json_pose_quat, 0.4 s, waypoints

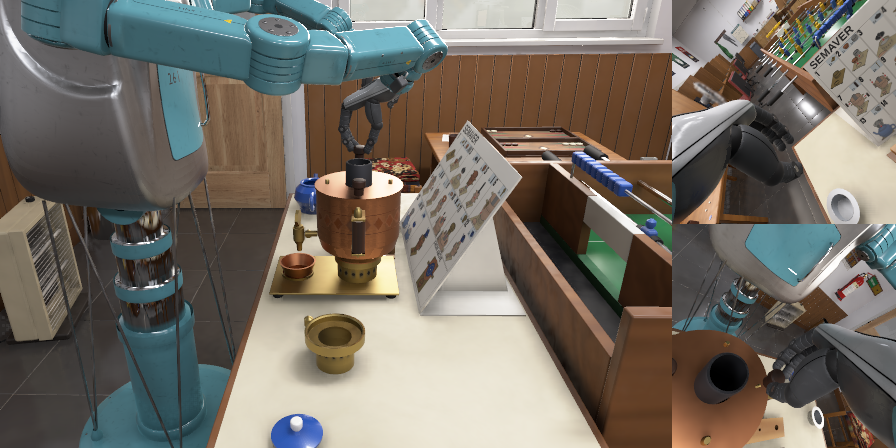R 477 -14 265, -4 7 -100, -87 50 7, 17, tips 16 30 124, 24 62 125, 6 61 125. L 534 336 284, 8 0 -100, -100 1 -8, 28, tips 16 -25 124, 24 -68 125, 6 -68 126. Base. Camera 471 -1015 529, -4 92 -40, 100 4 -1
{"right": {"position": [0.477, -0.014, 0.265], "rotation": [0.000, 0.500, -0.865, -0.039], "gripper": 0.017, "thumb": [0.016, 0.030, 0.124], "index": [0.024, 0.062, 0.125], "middle": [0.006, 0.061, 0.125]}, "left": {"position": [0.534, 0.336, 0.284], "rotation": [0.029, -0.702, 0.711, -0.029], "gripper": 0.028, "thumb": [0.016, -0.025, 0.124], "index": [0.024, -0.068, 0.125], "middle": [0.006, -0.068, 0.126]}, "base": [0.000, 0.000, 0.000]}

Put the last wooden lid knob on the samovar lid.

{"right": {"position": [0.477, -0.016, 0.254], "rotation": [0.005, 0.501, -0.865, -0.032], "gripper": 0.001, "thumb": [0.016, 0.038, 0.122], "index": [0.024, 0.059, 0.124], "middle": [0.006, 0.057, 0.124]}, "left": {"gripper": 0.027, "thumb": [0.016, -0.026, 0.125], "index": [0.024, -0.068, 0.126]}}
